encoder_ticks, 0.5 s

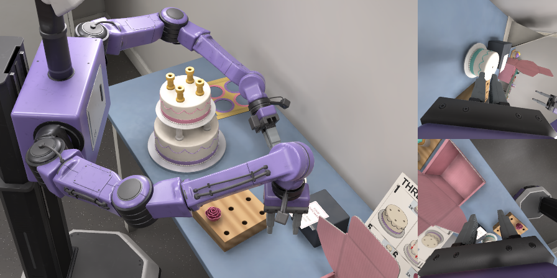R joints 104 39 98 50 33 141 45, 620 -375 305, 0 0 -100, -100 -3 0, 46. L joints 76 45 89 87 115 32 32, 627 72 110, 38 -77 -51, 23 -46 86, 14. Torso joints 667. Base. Camera 506 -1329 1474, -4 72 -69, 100 6 1
3230,2496,3158,2620,2427,3650,2563,46,2918,2565,3057,3037,3355,2414,2409,14,667,0,0,2048

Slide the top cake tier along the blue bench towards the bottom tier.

3230,2496,3157,2620,2427,3650,2563,46,2833,2515,3079,2970,3381,2384,2333,14,666,0,0,2048
